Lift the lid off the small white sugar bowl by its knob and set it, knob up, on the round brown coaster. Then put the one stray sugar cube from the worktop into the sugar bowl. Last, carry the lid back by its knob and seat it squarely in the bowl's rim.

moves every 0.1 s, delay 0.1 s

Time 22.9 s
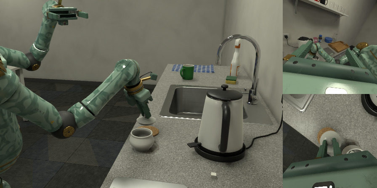C518 R506604503532592523559499420019e434591456 L434507523557507418418501443110e365563583

R501527510501497499500e495506496
R500520503e493506497
R499512501 L499499499
R499505500
hold
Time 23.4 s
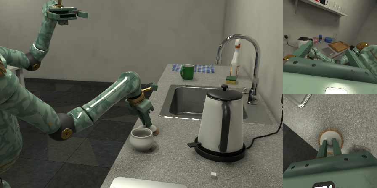C518 R506615507532591525563499422019e433592455 L434507523557507418418501443110e365563583

hold
R500499499500500500516
hold
hold
R499500500
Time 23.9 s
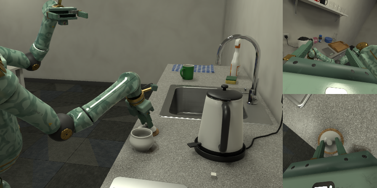C518 R506615507532591525562499422035e433592455 L434507523557507418418501443110e365563583

R499497499
R495484494500502500500
R493469486500505500500
R500466472500509500500
R510470460500512500500
R520480453500514500500
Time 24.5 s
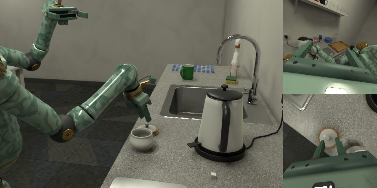C518 R506603498535591522554499416035e437593450 L434507523557507418418501443110e365563583

R526490450500516500503
R530496450500517500500e517499479
R531498450500517500500
R531500450500517500500
R531501451499517499500
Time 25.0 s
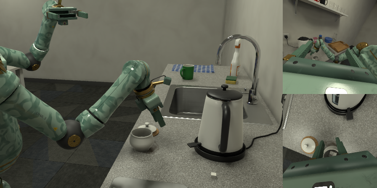C518 R519599474539591513530500405038e444592442 L434507523557507418418501443110e365563583

R531501451499518499500
R531501451500518499500
R531503451500517499503e515491487
R531506453500516499500e515490487
R532512456499515499500e514489490
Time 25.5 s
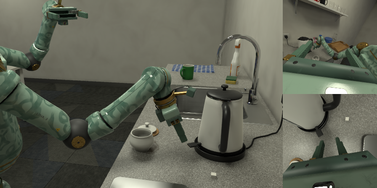C518 R535600448542591499498500400041e451588435 L434507523557507418418501443110e365563583

R532518461499514499500
R526522472500511499500
R518521482500508499500
R509513493500504499500
hold
